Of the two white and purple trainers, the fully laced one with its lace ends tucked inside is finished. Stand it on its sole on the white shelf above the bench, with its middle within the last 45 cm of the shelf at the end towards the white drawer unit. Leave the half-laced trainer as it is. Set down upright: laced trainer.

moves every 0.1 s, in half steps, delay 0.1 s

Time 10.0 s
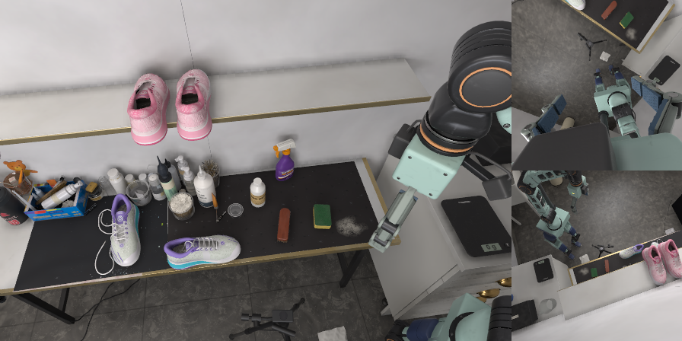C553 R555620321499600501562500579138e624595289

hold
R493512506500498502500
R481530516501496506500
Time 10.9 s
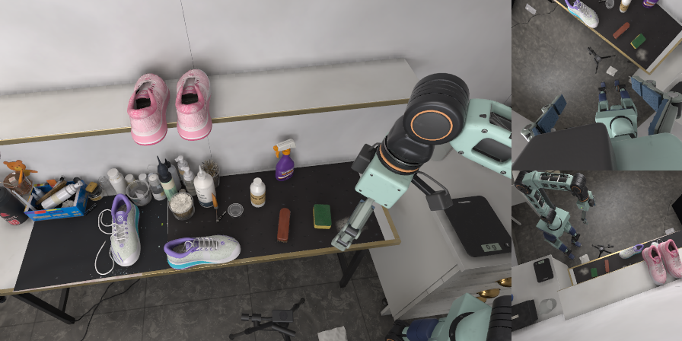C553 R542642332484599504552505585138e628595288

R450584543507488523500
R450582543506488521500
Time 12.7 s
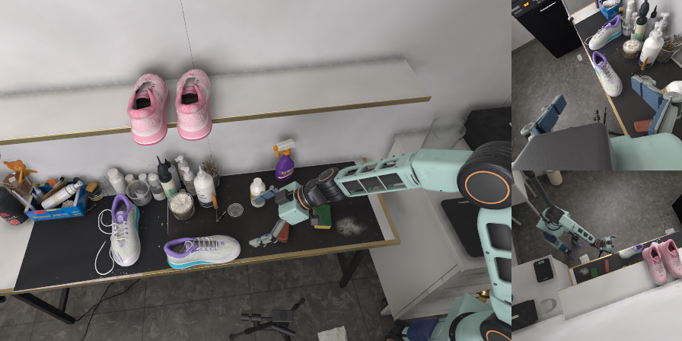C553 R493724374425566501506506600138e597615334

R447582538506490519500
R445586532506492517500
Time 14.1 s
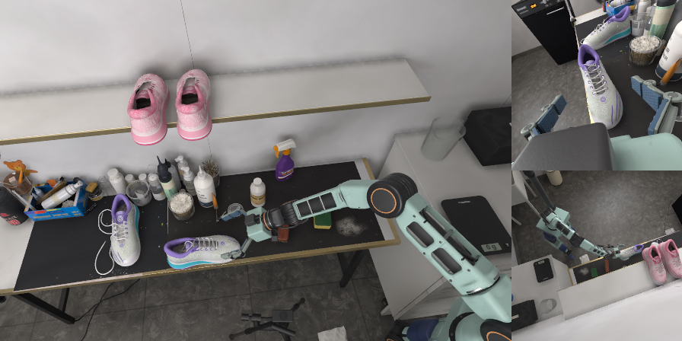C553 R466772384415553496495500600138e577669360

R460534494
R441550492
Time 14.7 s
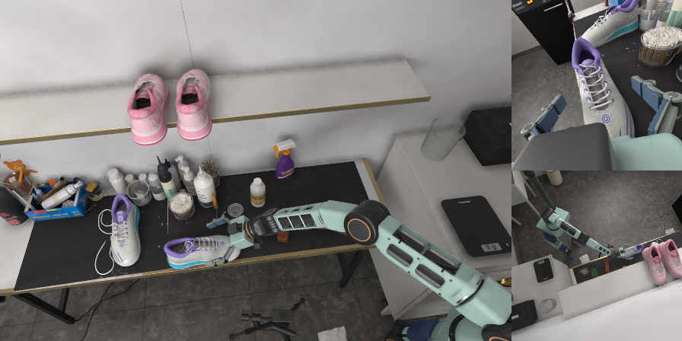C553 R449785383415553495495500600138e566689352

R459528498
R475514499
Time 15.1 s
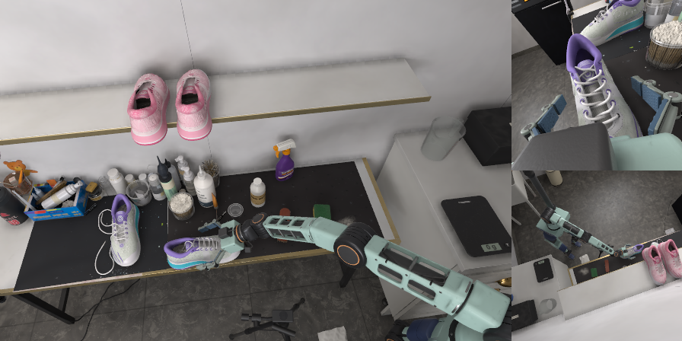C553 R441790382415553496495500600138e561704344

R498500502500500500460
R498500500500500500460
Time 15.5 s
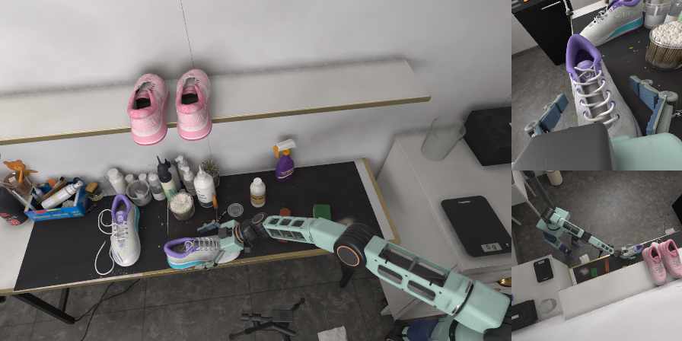C553 R441790382415553496495500600127e561705343

R500500500500500500460
R500500498500500500460
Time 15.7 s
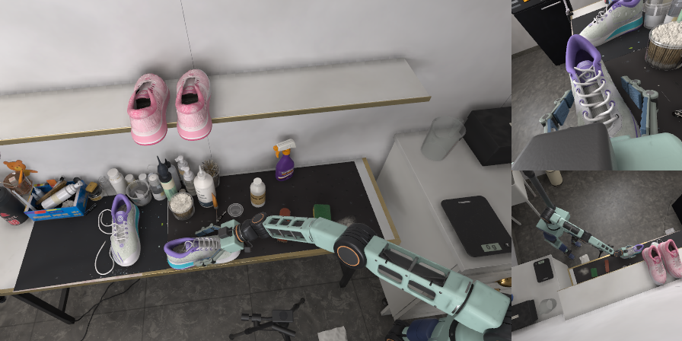C553 R441790382415553496495500600099e561705343

R500498500500500500460
R501500504500500500490
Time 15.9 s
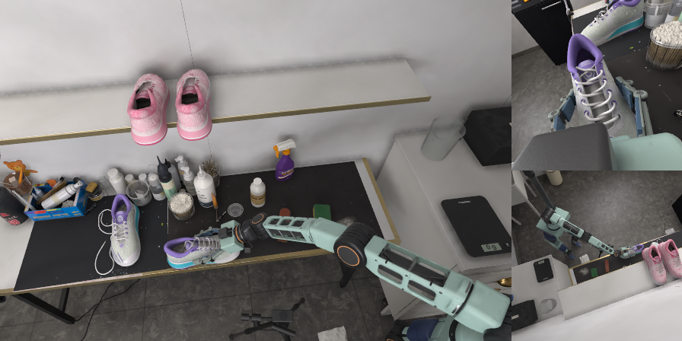C553 R441790382415553496495500600087e561704343

R500500502502500500490
R500500500502500500490
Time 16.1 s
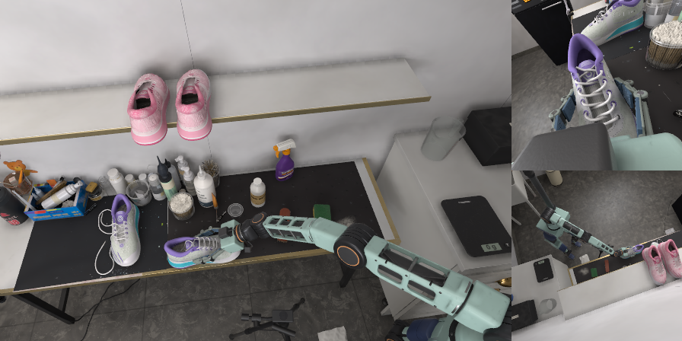C553 R441790382415553495495501600085e561705344

hold
hold
hold
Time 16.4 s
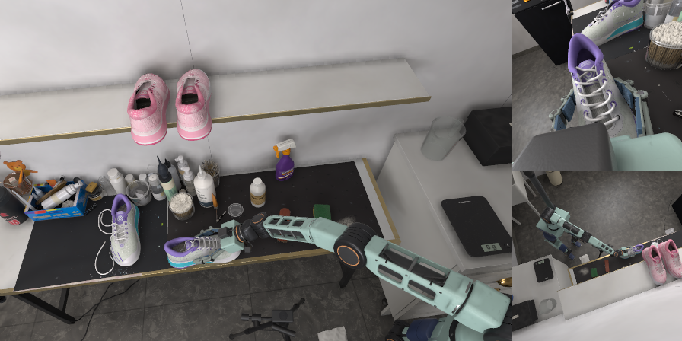C553 R441790382415553495495500600085e561704344

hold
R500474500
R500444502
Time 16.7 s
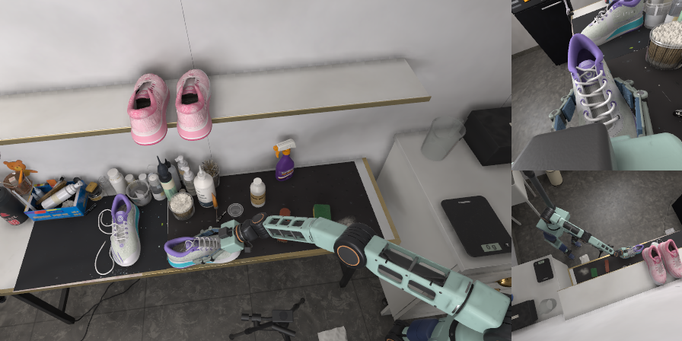C553 R441790382415553495495500600085e561704344

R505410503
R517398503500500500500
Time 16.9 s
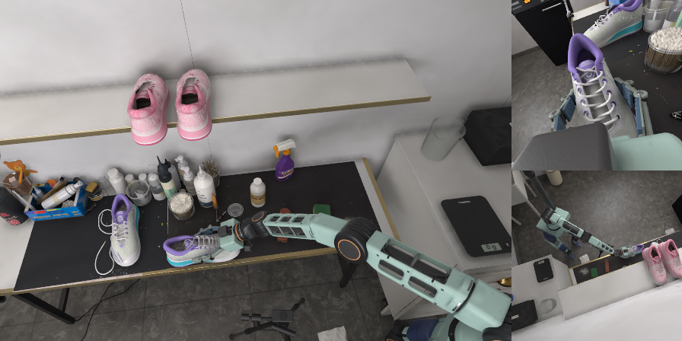C553 R441785383415553496495500600086e561697346

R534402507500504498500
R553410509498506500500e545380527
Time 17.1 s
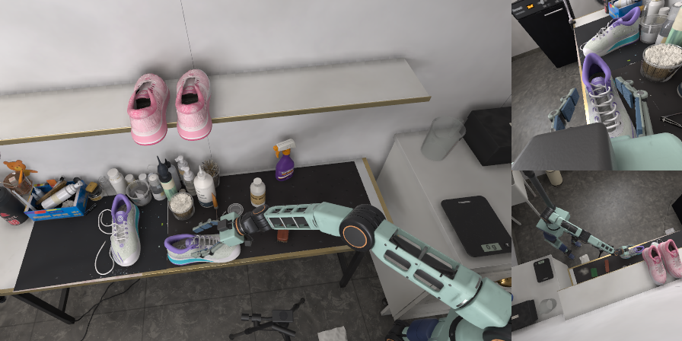C553 R443774383415552497496499600087e563684349

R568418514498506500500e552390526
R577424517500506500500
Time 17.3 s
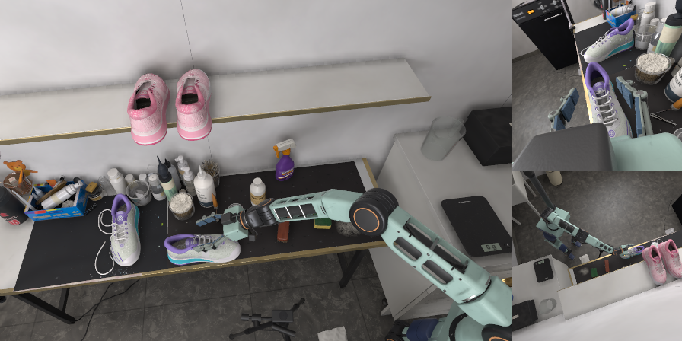C553 R448764384415552499499499600087e568671352

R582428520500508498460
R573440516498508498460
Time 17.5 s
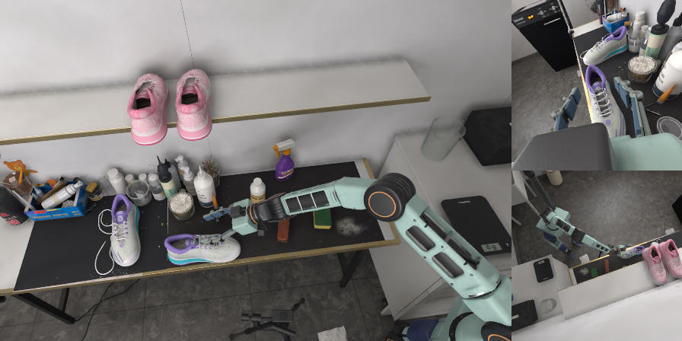C553 R457755386415552502502499600077e574660355

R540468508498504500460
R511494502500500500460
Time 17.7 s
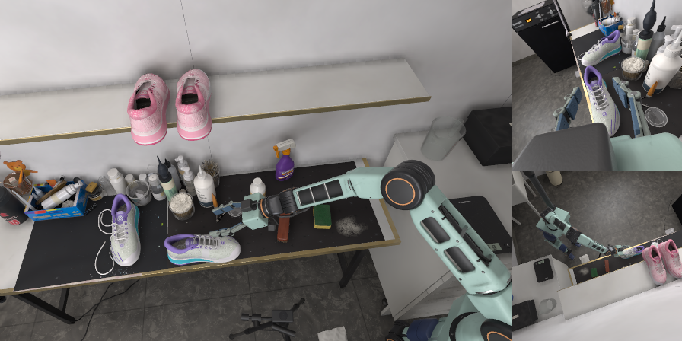C553 R465748388415553505505500600069e581650356

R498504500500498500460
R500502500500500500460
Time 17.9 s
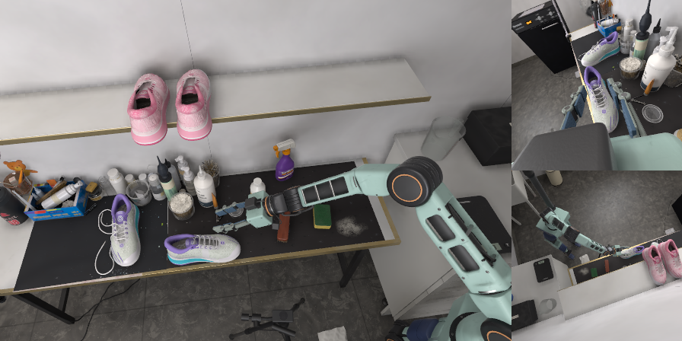C553 R466747388415552505506500600050e582649356

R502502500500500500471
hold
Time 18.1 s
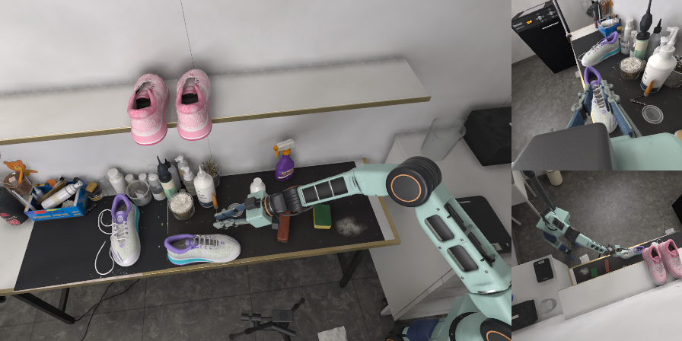C553 R466747388415553505505500600015e582649356

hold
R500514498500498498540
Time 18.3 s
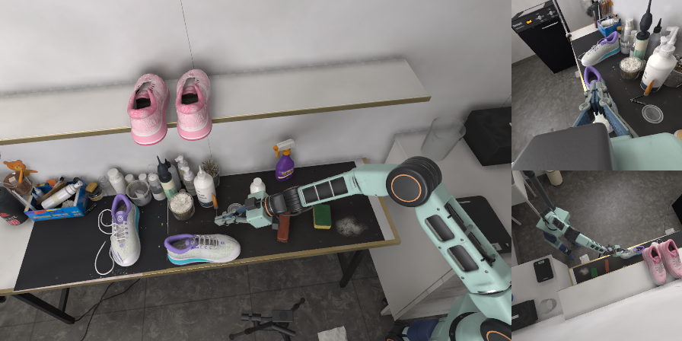C553 R466747388415553505505499600000e582649356

R499528496500498498540
R499536496500498498540
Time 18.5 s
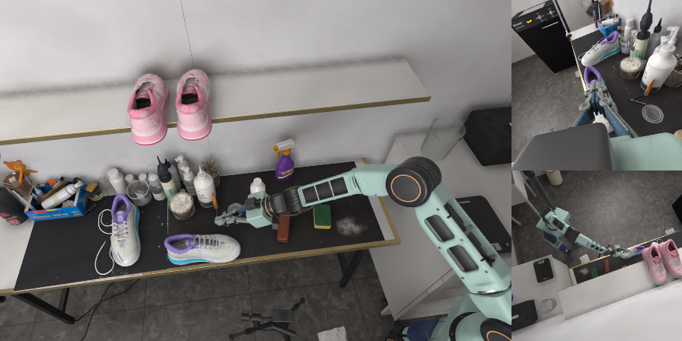C553 R466748388415553504504499600000e581650356

R499534496500498498540
R499534496499498496540
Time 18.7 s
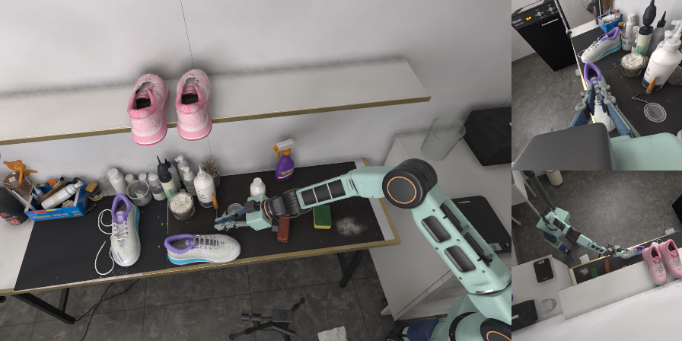C553 R466752387416554503504500600017e580652356

R499536496501498496540
R498534498502496498540
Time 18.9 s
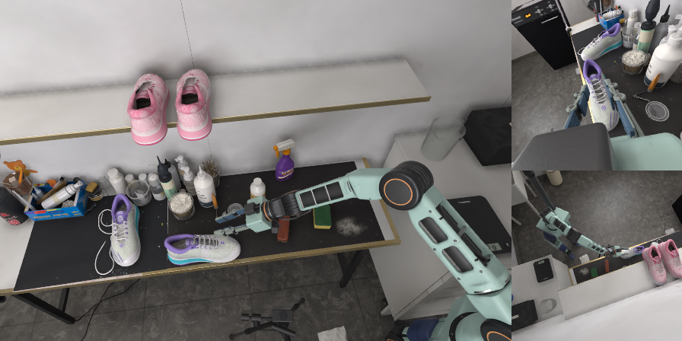C553 R466756387416555502503500600045e579655357

R497534496500496498540
R497538495499498496540
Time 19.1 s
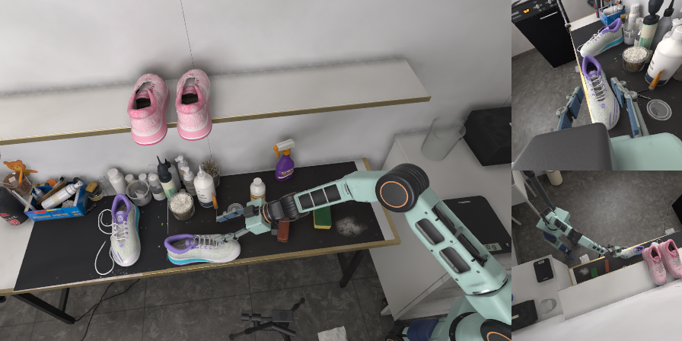C553 R466759386417555501501499600073e578658357

R493544495499498496540
R485552495499498496536
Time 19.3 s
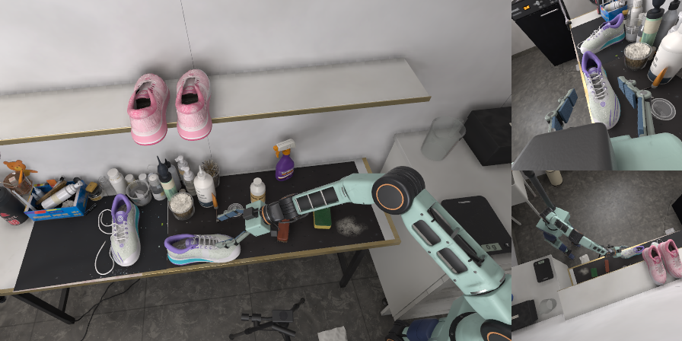C553 R465763386418557500500500600102e577660357

R474560495501498496500
R454566495502498498500
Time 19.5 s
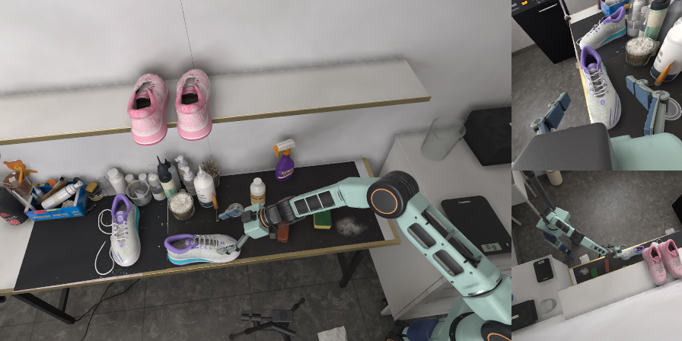C553 R464769385418558499499500600130e574665357

R438566497500498500493
R430566498500500500500
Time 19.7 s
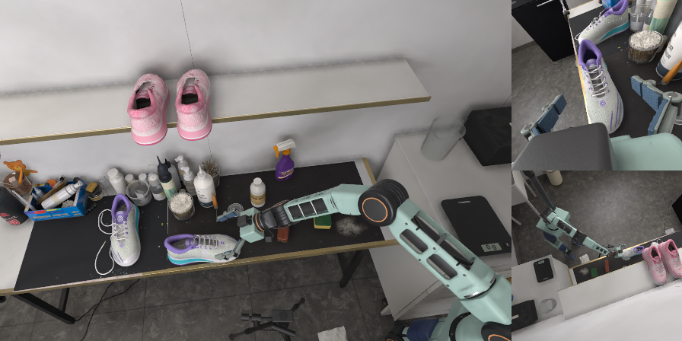C553 R459776385419558499498500600138e570673355

R433556500500502500485
R443544502
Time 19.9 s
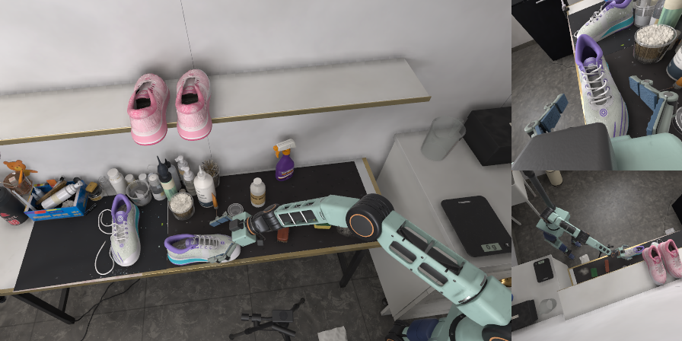C553 R452783385419559498497500600131e564684351

R455532501
R473518499
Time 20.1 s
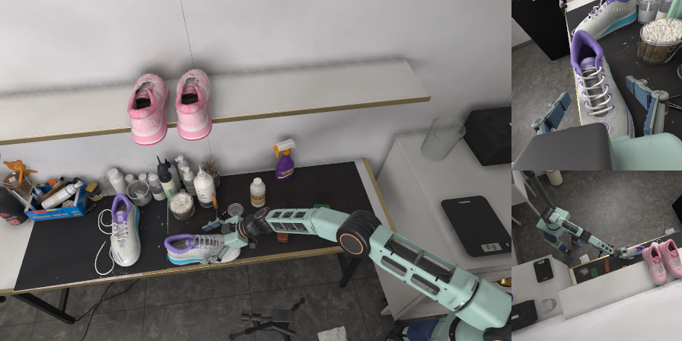C553 R446788385419559498497500600121e560695345

hold
hold
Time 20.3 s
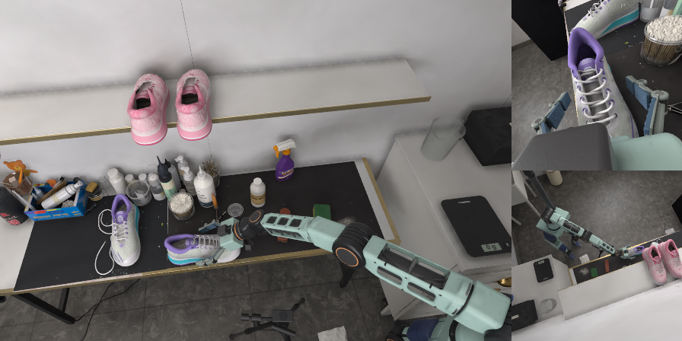C553 R442791384419559498498500600121e559702342

R500498502500500500460
R498500500500500500460
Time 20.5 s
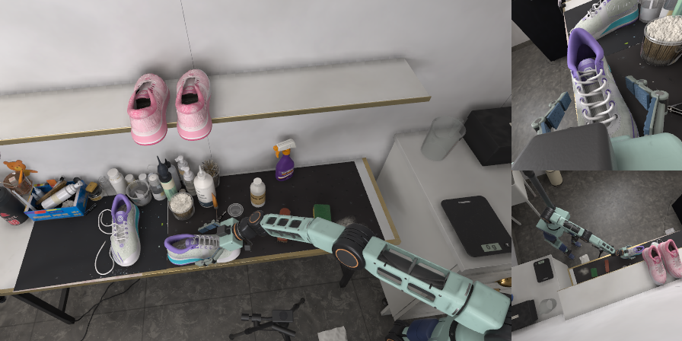C553 R442790384419559498498500600121e559702342

R498500500500500500460
R500500500500500500460
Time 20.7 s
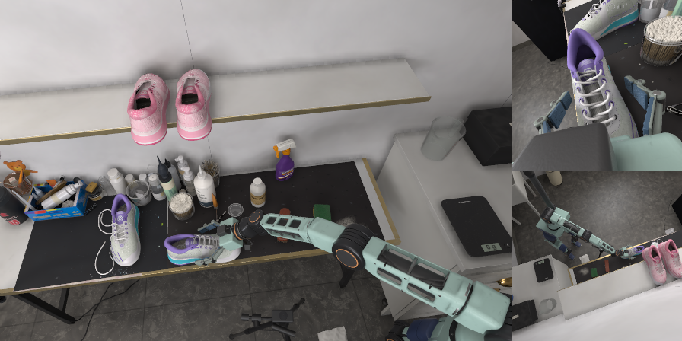C553 R442790384419559498498500600113e559703342

R500500500500500500460
R500500500500500500460
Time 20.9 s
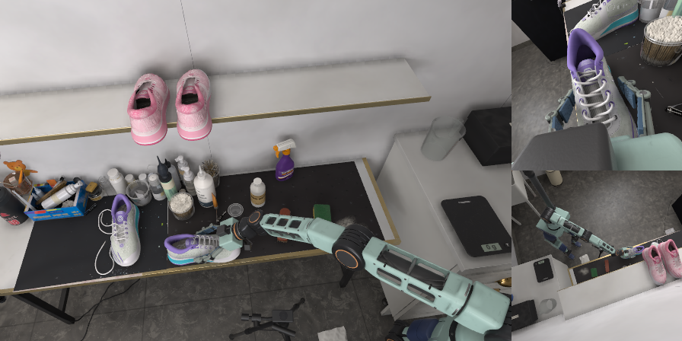C553 R442790384419559498498500600087e559703342

R500500500500500500490
R500500502502500500490
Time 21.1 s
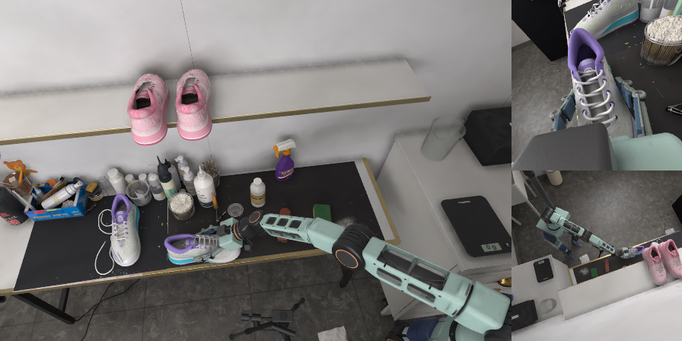C553 R442790384419559498498500600083e559703342

R500500502502500500490
hold
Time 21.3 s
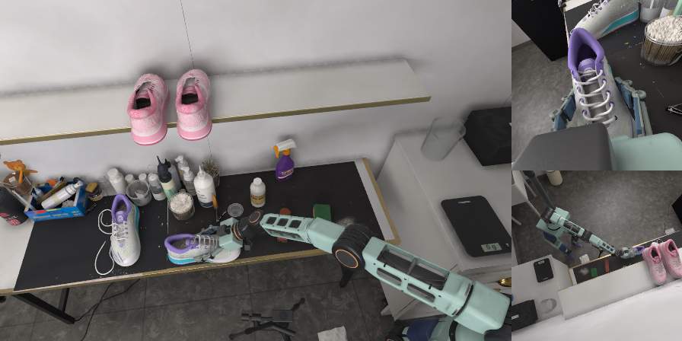C553 R442790384419559498498500600083e559703342

hold
R500500500
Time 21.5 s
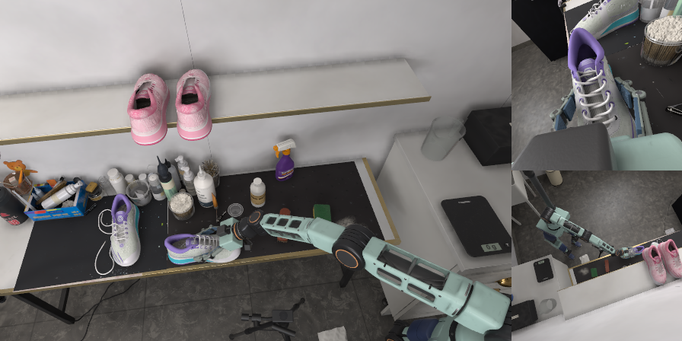C553 R442790384419559498498500600083e559703342

hold
hold
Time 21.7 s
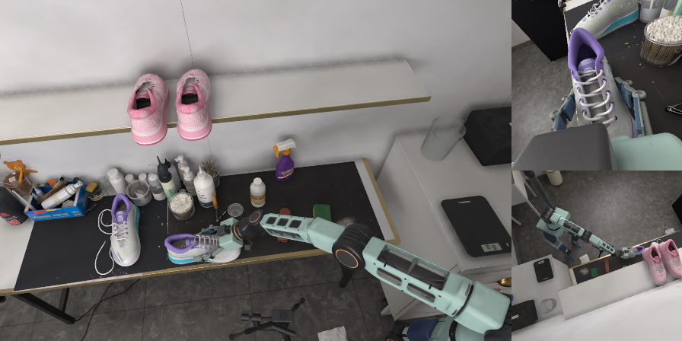C553 R442790384419559498498500600083e559703342

hold
hold
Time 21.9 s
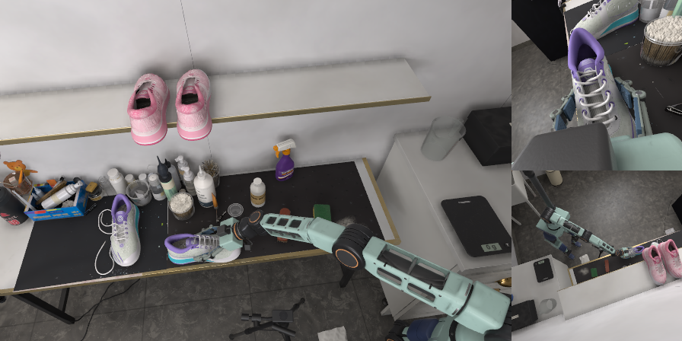C553 R442790384419559498498500600083e559703342

R500474500
R500446500
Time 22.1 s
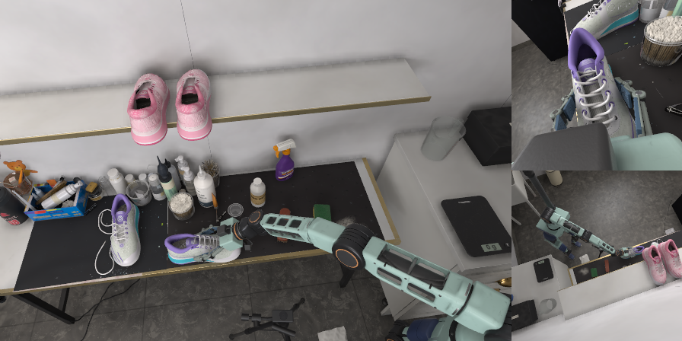C553 R442790385419559498498500600083e559703342

R504410501500502500500
R517398503
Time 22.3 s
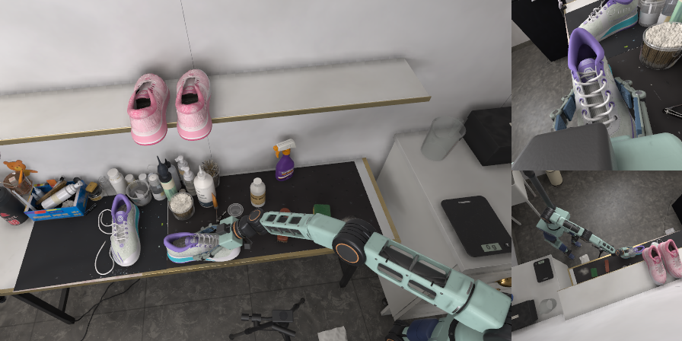C553 R442788384419559499498500600083e559695343

R532394508498502500500
R551402512498504500500e539378522
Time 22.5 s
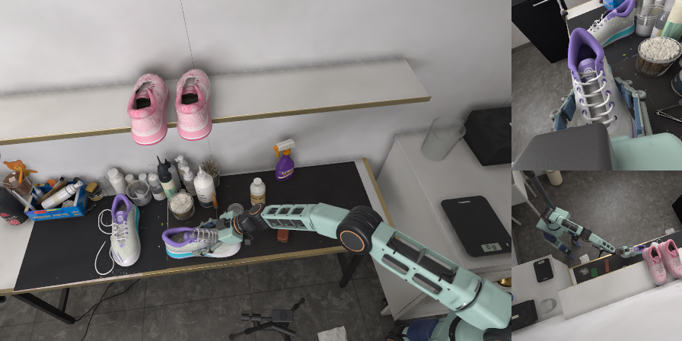C553 R443778385419559500499499600083e560682346

R568412512500506500500e552382522
R579418514500508500500e560392524
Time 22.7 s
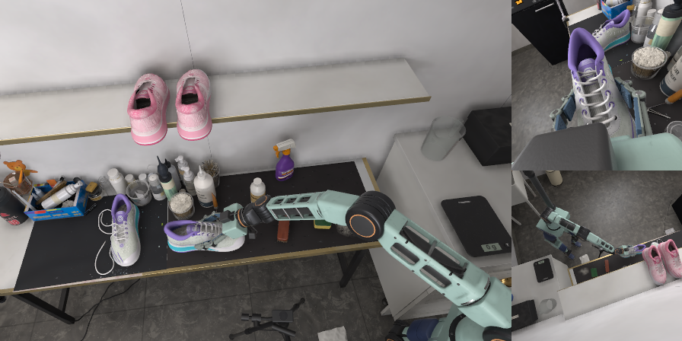C553 R449765386419559501501500600083e564669348

R583422515498508502500e565402517
R581424518498508502500e565408507
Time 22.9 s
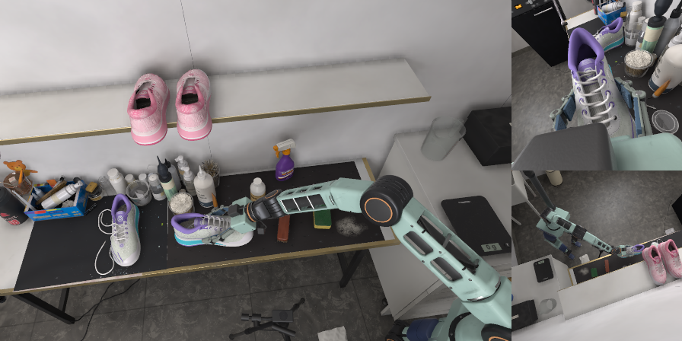C553 R457756387419559504505499600083e571657351

R581426518500508500500e563414499
R583426515500508500500
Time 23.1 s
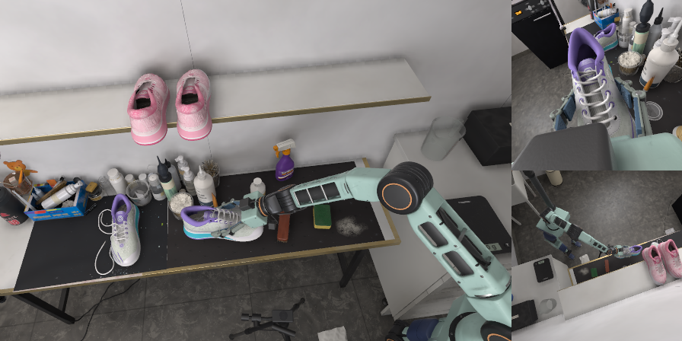C553 R466748389419558507508500600083e578647352

R583426515500508500500
R581424516498508500500
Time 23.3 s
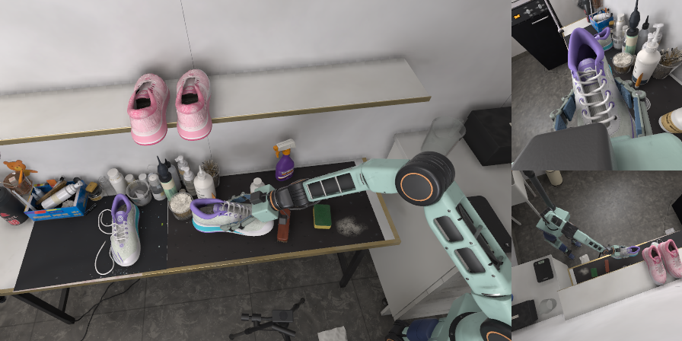C553 R475741391420559509511499599083e585638351

R581426518498508500500
R584426519500508500500
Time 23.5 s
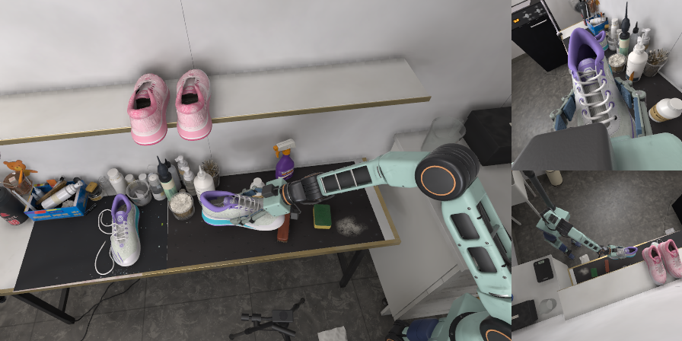C553 R484733392420559512514500599083e591630348

R582426520500508500500
R581426518500508500500
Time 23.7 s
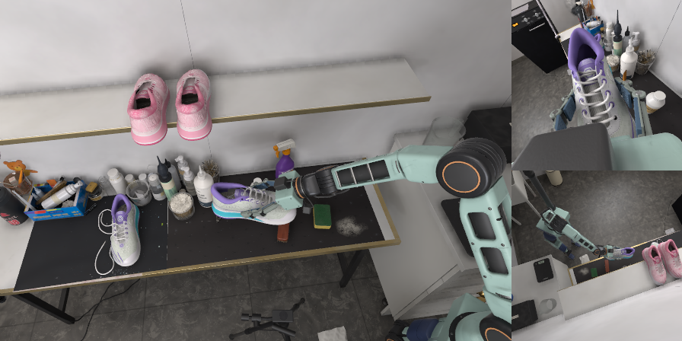C553 R493725394420559514518500598083e598622344

R582426520500510500500
R581424518498510500500
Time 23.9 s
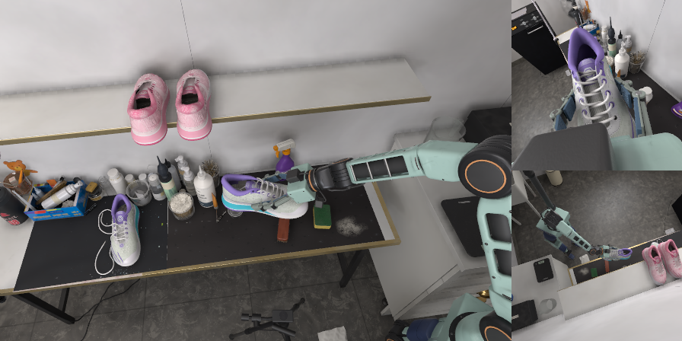C553 R502717396421559517521499598083e603616339

R581426518498508500500
R584426519500508500500
